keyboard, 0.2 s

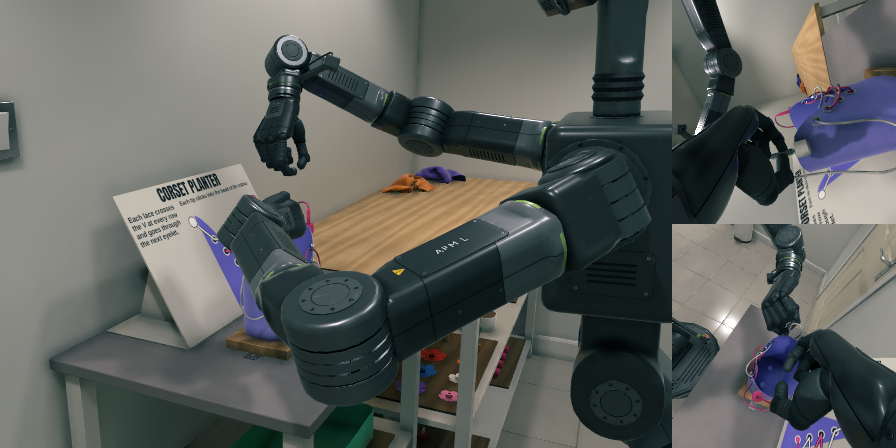R -68 200 1141, 29 96 8, -41 19 -89, 6, tips 18 32 106, 18 63 108, 6 43 74, -10 41 66, -22 39 60. L -119 283 1026, -50 34 80, -81 14 -57, 0, tips 16 -38 104, 19 -52 107, 7 -45 63, -10 -43 56, -22 -41 51. Base. Camera 500, 0 25 97, 100 -1 0

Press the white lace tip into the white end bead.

L> f1 thumb 1 1 0 index 1 0 -1
